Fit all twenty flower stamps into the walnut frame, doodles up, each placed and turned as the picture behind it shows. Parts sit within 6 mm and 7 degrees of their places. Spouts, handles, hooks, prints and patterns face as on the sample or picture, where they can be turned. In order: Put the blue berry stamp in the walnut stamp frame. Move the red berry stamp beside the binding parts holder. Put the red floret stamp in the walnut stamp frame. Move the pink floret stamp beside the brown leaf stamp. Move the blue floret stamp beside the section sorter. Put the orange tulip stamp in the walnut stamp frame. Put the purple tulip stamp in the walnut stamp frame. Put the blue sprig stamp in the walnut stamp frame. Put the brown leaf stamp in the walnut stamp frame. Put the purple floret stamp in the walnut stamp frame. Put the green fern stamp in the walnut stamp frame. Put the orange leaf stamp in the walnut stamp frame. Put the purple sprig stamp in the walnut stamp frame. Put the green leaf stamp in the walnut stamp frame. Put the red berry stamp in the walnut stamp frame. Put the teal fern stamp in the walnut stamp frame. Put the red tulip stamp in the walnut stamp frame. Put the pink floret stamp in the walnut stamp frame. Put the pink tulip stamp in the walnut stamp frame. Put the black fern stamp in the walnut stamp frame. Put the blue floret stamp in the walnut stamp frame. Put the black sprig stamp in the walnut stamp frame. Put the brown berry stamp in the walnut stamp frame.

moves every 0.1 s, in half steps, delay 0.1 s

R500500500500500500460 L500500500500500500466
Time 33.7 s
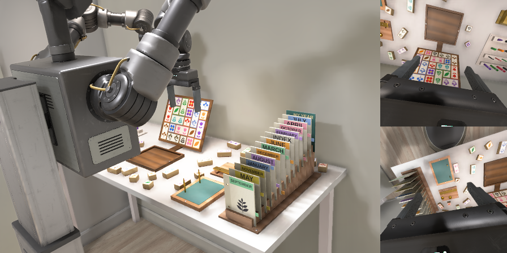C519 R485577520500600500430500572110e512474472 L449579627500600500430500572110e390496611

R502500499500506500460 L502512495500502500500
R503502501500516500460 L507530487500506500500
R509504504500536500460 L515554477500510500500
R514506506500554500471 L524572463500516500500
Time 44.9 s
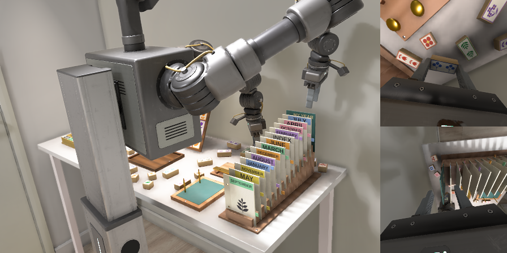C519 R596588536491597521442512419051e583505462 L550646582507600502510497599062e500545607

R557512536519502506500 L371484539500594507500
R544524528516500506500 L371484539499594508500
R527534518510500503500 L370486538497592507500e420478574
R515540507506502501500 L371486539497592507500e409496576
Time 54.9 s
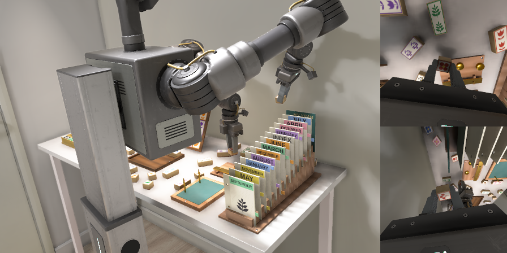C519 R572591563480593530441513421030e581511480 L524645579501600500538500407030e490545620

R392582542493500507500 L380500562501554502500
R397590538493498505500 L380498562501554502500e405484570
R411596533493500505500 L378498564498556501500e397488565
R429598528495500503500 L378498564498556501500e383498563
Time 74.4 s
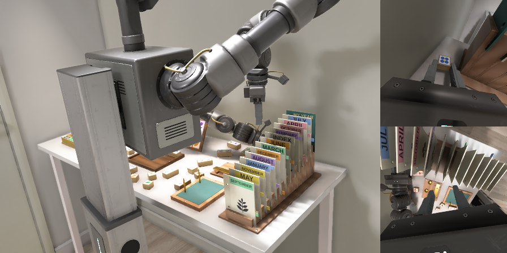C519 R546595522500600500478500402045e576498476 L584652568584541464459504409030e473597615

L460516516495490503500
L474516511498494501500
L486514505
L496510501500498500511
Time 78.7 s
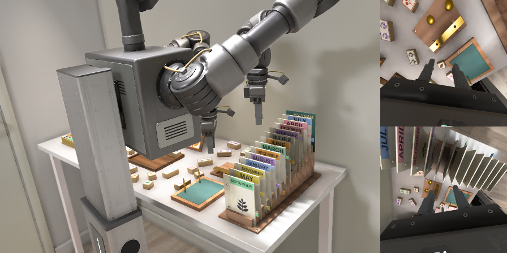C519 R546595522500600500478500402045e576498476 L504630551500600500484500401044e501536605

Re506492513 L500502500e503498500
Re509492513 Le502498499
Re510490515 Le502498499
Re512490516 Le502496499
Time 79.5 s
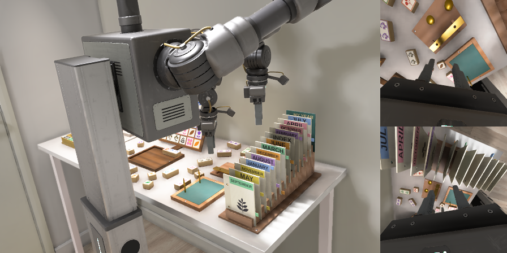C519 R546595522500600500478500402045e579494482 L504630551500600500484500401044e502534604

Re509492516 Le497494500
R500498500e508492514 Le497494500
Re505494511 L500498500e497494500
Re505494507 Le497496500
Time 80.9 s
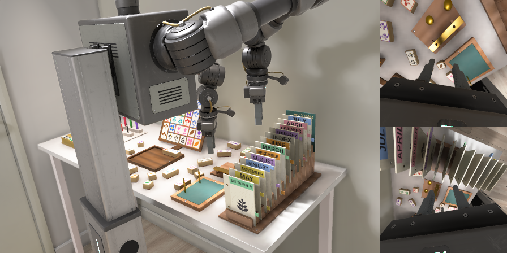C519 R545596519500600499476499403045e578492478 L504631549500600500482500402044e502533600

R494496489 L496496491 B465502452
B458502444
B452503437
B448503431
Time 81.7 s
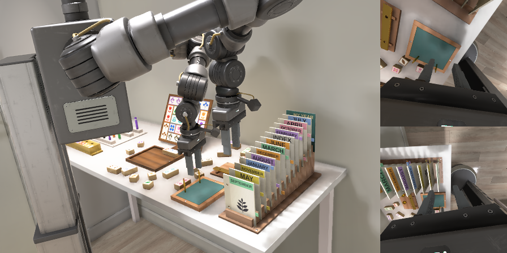C519 R514595465500600500444500417045e532492418 L486630507500600500449500414044e502533558

B449504432
B453503438
B458502447
B465502454
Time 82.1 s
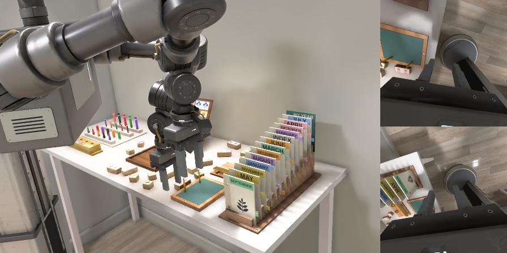C519 R486595439500600500427500431045e495492389 L468630486500600501431501427044e495533532

B472502462
L501500502 B481501475
L503502503 B490501489
R507502506 B498501499
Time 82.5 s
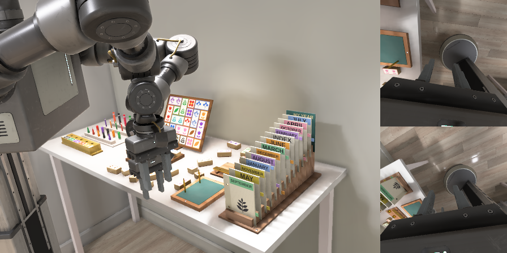C519 R467595427500600500420500441045e470492377 L455630476501600501423501436044e488533519

B502501505
B504501512
L500500500 B506501519
B507501527
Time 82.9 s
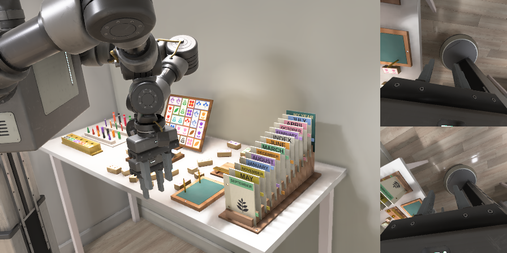C519 R471595431500600500421500438045e476492381 L456630479500600500425500434044e487533524

R499498502 B508501533
L501500504 B509501540
B511501547
R503500503 B513501553
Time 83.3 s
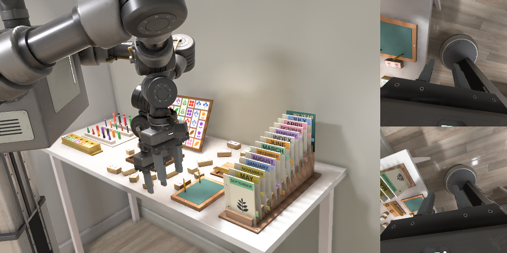C519 R478595442500600500429500430045e490492395 L459630489500600500433500426044e484533538

B514501558
B515501562
B516502567
B517502572
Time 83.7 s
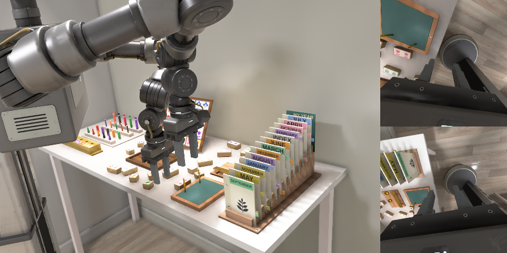C519 R489595463500600500443500418045e510492419 L461630505500600500448500414044e476533558

B517502574
B518502576
B518502579
B518502580
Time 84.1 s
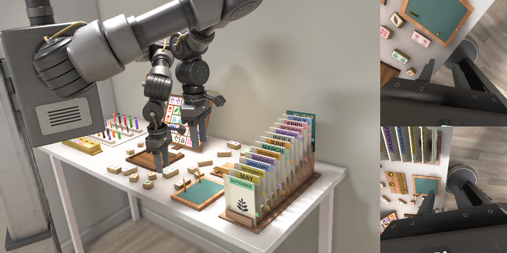C519 R496595491500600500464500407045e527492454 L459630525500600500470500405044e461533581

B519502581
B519502582
B518502579
B518502580
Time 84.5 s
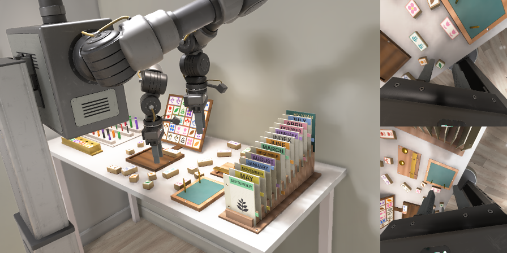C519 R496595522500600500489500401045e535492494 L451630545500600500495500400044e439533600

B518502577
L497498499 B517502576
B516502571
B516502569
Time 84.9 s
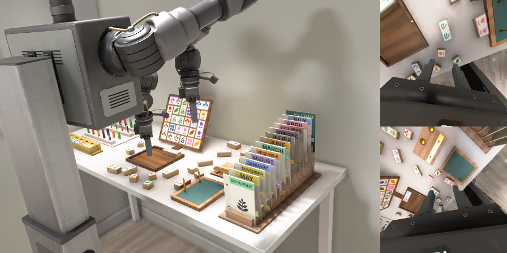C519 R490595547500600500510500401045e535492522 L442630560500600500516500401044e422533610

B515502564
B513502559
B512502553
B511502548
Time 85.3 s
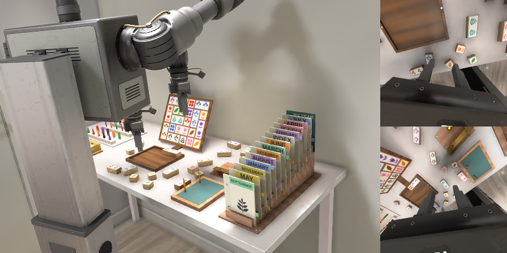C519 R480595569500600500530500405045e528492554 L429630573500600500535500407044e400533617

L502500498 B509502542
R500500498 B508502535
B507502529
B505502522
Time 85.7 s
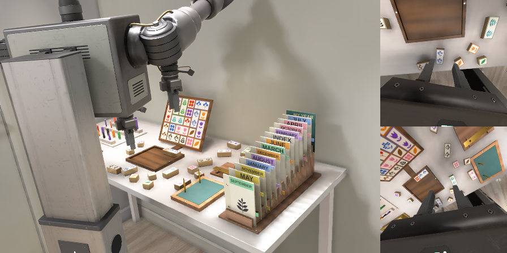C519 R469595583500600500543500410045e519492577 L419630580500600500549500413044e383533620

R502500498 B503502516
B501502510
hold
hold
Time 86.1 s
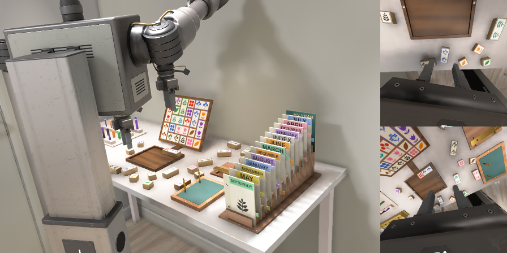C519 R467595587500600500546500411045e517492581 L417630581500600500552500414044e380533620

hold
R500500500 L500500500
hold
hold
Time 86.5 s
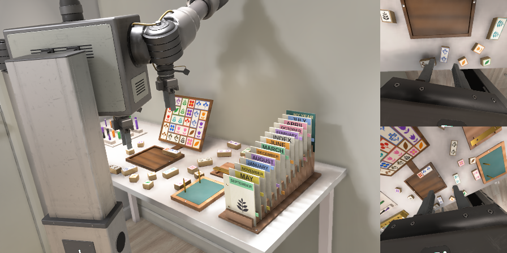C519 R467595586500600500547500412045e517492581 L416630581500600500552500415044e379533619

hold
hold
R512512505502492500500 L509508491500502498500 B500500500
R525524512504480500500 L520516482500504498500
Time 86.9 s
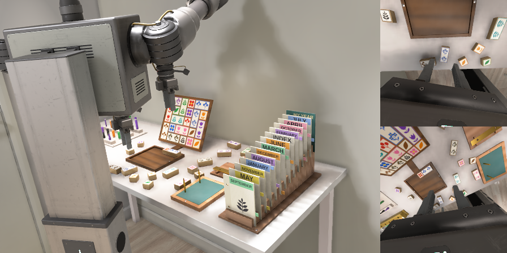C519 R467595586500600500547500412045e517492581 L416630581500600500552500415044e379533619

R548538525508462503500 L539524468502510496500
R571546535514446503500 L557530453503514494500
R592556545518430502500 L574534441503516492500
R606560550522418500500e594550441 L581536433503516492500
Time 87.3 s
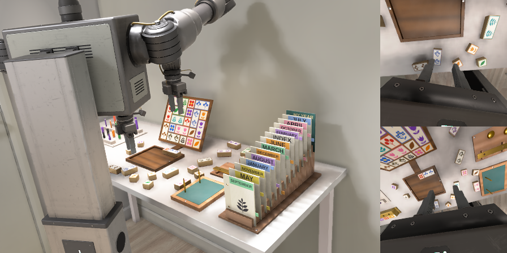C519 R474602591498600505566505425045e526498578 L423635575503600501547500412044e386538615

R611564555524412496500e595552431 L572536439505516492500
R611566557525412494500e583554430 L559536449505514492500e545556454
R613570557527412491500e571556432 L542534464503510494500e519556468
R615574561529410487500 L524534476500506496500
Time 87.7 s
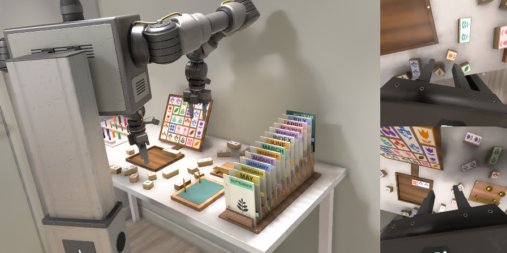C519 R499617603492598519598511482045e547512563 L439643562508600503536500407044e400550604

R613574561532412485500e552566441 L513528489
R609574559532416483500e544586436 L504524496e493530491
R596570549528426483500e534594443 L500514500e488524497
R579566540524440484500e516582463
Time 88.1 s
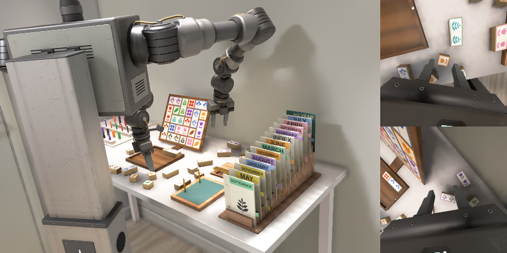C519 R522632615488594532591498541045e556527551 L441648560509600503535500406044e400556602

R553562529517458488500e502562482 L498502500
R532556521513474493500e492546499
R513544511506486497500
R504532504
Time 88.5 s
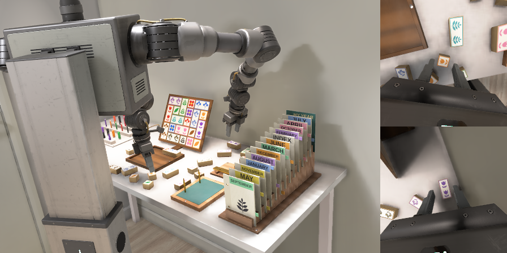C519 R532643619485592537578487562045e556536549 L441649560509600503535500406044e400556602

R498518502
hold
hold
hold
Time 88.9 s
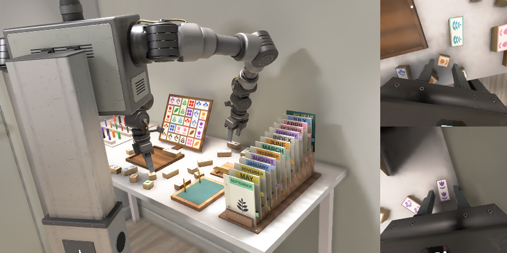C519 R532647620485591538576486564045e554539550 L441649560509600503535500406044e400556602

hold
L500512500
L500526498500502500500
L498534498e487536491
L498532498e481542490
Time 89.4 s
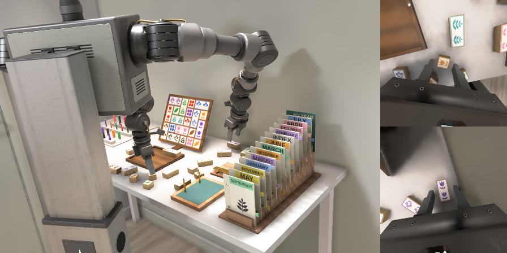C519 R532647620485591538576486564045e554539551 L441652560509600503534500406044e399558601

L498524500e483534492
L500512502500500500478e490518495
Le498506498
hold
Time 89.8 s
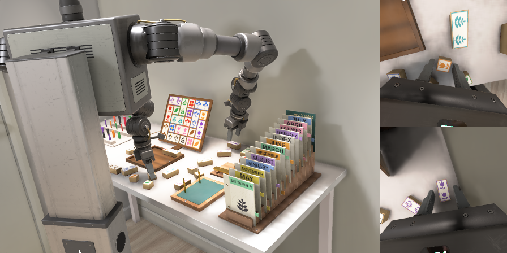C519 R532647620485591538576486564045e554539550 L441656560509600503534500406033e396564600

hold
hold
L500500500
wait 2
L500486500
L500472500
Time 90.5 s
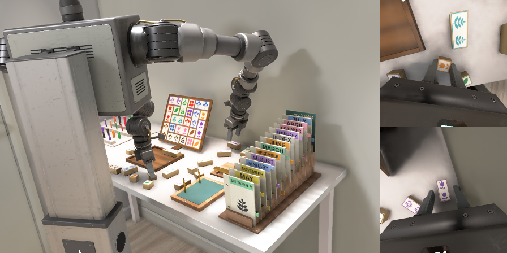C519 R532647620485591538576486564045e554539550 L441656560509600503534500406030e396564600

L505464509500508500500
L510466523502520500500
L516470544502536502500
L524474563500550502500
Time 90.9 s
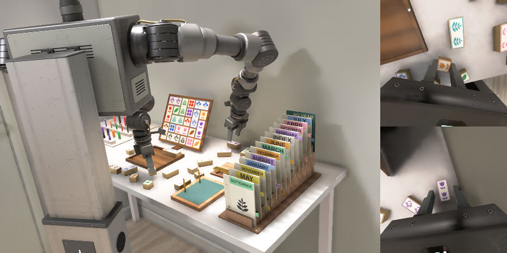C519 R532647620485591538576486564045e554539550 L442650562509600503528500404031e397560602

L532480585498568502500
L539484600498580500500
L540490604500584500500
L539492600500582498500
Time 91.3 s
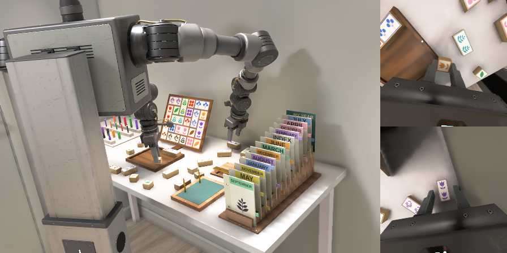C519 R532647620485591538576486564045e554539550 L448646577508600498485500401030e396550607

L534494584500570498500e508480501
L528498569500558498500
L518502546500540498500
L509504529500526498500
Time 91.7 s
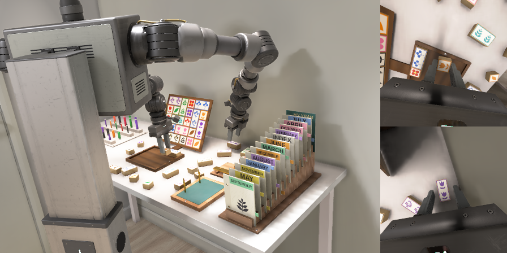C519 R532647620485591538576486564045e554539550 L456645596507600494437500422030e399543607

L505508513
L502510504e498514496
hold
hold
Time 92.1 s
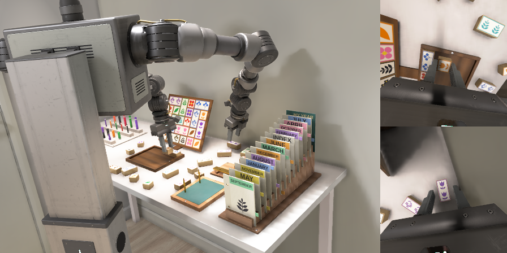C519 R532647620485591538576486564045e554539550 L457647599507599493432500427030e399545607

hold
R500512498 L500514498
R502524498 L500528498e501528490
R502534498 L500536500e499540486
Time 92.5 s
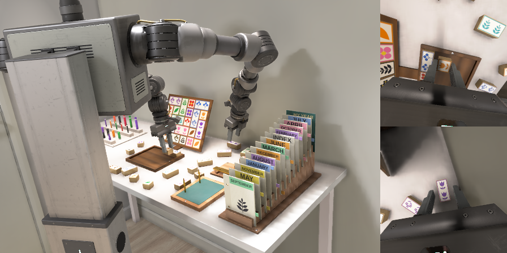C519 R532649620485591538576486564045e554541551 L457648598507600493432500427030e400547606

R502534500 L500532502e497536488
R500528500 L502524498
R500518500 L502514496500500500510
R500510500 L502504496500500500504
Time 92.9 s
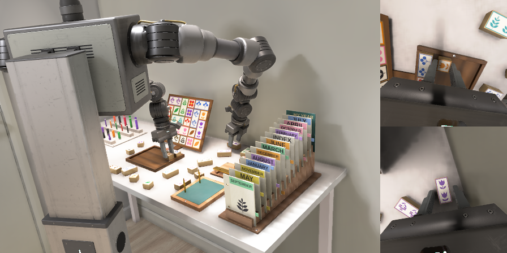C519 R532655620485591538576486564045e552545552 L457654598507599493432500427030e400553603

R500504500500500500477
R498500502
R498500502
hold
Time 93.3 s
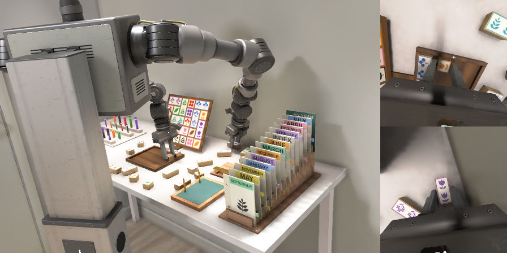C519 R532656620485591538576486564031e552545552 L457654598507599493432500427034e400553603

hold
hold
hold
L500492502517498486500
R500498500 L500484502531496473500
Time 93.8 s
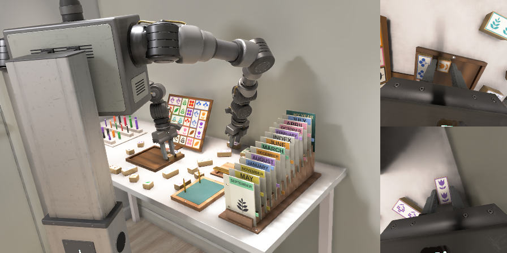C519 R532656620485591538576486564031e551545552 L457654598507599493432500427034e400553603

R500478500 L502484502524496476500
R496458500 L505494507511498489500
R489448493500506500500 L511502511
R478452480498514502500 L511500511
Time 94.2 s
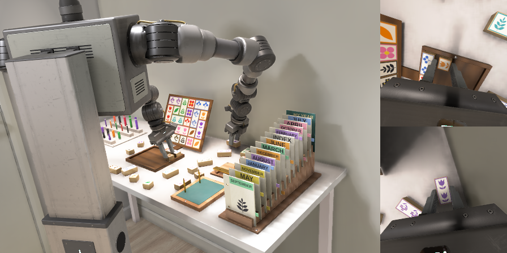C519 R532650620485591538576486563031e554541550 L458652599521598508435520427034e393553608

R455462464496526502500 L505484507
R435470448492536503500 L496468502
R408478433492548503500e498496504 L484462500500502500500
R393484423492558503500e484508523 L472466503500502502540
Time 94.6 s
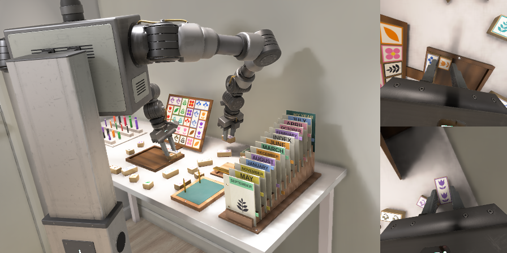C519 R524644613490592537585489551031e556538548 L459650600520598508434520427034e393550609

R381490420492562503500e463520549 L453472510498504504540
R381494424494564503500e441534571 L432480514497506506540
R388494435496558502500e421538587 L418484518497508508540
R397496448498552500500 L412490520497508510500
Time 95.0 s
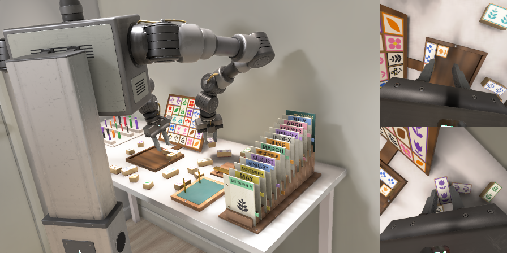C519 R499641596504594534599493507031e546543560 L448643602518598507431518429058e383544615

R402498456498550500500 L412492520497506510500
R401498462500550500500e342522615 L412494518497506508500
R399498468500550498500e312502617 L412496520497508508500
R391500480502550496500e279476609 L404496521497508510500
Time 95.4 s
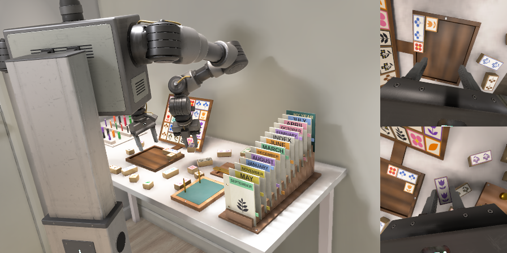C519 R479640587514594531596494474031e518547581 L431642606512599505427512432077e371541620

R380500495504556496500e260454590 L391496524497508512500
R388504511506554497500e284454554 L385496525497510512500
R405508525506546497500e345472523 L385496525497510510500
R437514528504534498500 L400498521497508510500
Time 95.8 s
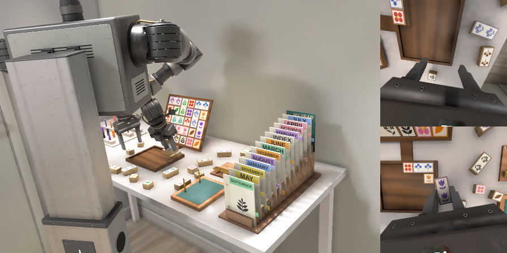C519 R459641587524593528583494445031e484541593 L412641610506600502423506436077e359537623

R462520522504522500500 L420498516497506508500
R485524515504512502500 L447500511497504506500
R495522506 L465502509499504506500
R500516502500500500500 L480506504500502504500
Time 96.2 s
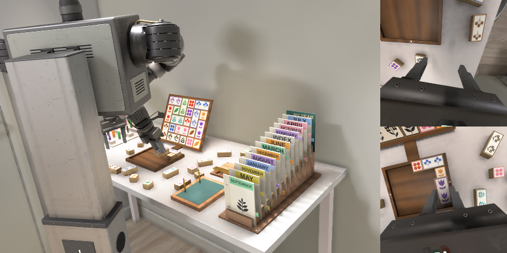C519 R450644591530592525572496431031e471543593 L395641614502600500420502440077e346535624

L490508501
L498508500
hold
hold
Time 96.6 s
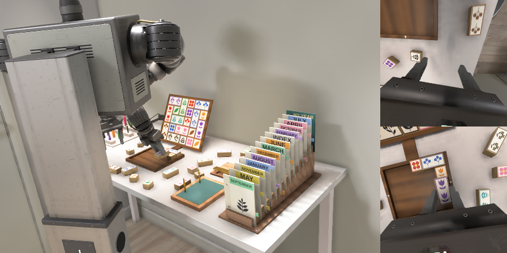C519 R450646592530592525572496431031e471544592 L392642614500600500419500441077e345535624

hold
R500514498
R498526498
R500534500
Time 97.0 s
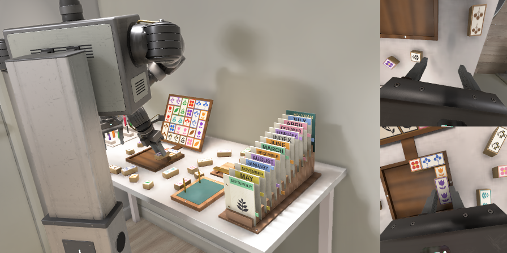C519 R450648591530592525572495431031e471545592 L392642614500600500419500441077e345535624

R502532502 L500500500
R506524501
R508514499500500500510
R506506501500502500503
